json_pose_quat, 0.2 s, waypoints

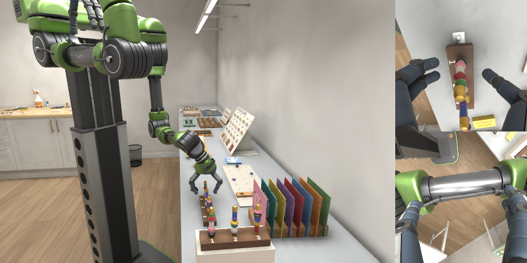R 268 -211 1560, 0 0 -100, 100 0 0, 126, tips 0 -75 146, 12 74 147, -12 74 147. L 478 115 922, 0 0 -100, 85 53 0, 65, tips 0 41 140, 12 -41 141, -12 -40 141. Base. Camera 983 -590 1437, -59 76 -27, 79 61 -1
{"right": {"position": [0.268, -0.211, 1.560], "rotation": [0.001, -0.707, -0.707, 0.000], "gripper": 0.126, "thumb": [0.000, -0.075, 0.146], "index": [0.012, 0.074, 0.147], "middle": [-0.012, 0.074, 0.147]}, "left": {"position": [0.478, 0.115, 0.922], "rotation": [0.002, 0.485, 0.874, -0.001], "gripper": 0.065, "thumb": [0.000, 0.041, 0.140], "index": [0.012, -0.041, 0.141], "middle": [-0.012, -0.040, 0.141]}, "base": [0.000, 0.000, 0.000]}

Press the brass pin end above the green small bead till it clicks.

{"right": {"position": [0.267, -0.211, 1.560]}, "left": {"position": [0.477, 0.115, 0.898], "rotation": [0.002, 0.485, 0.874, -0.002], "gripper": 0.064, "index": [0.012, -0.040, 0.142]}}
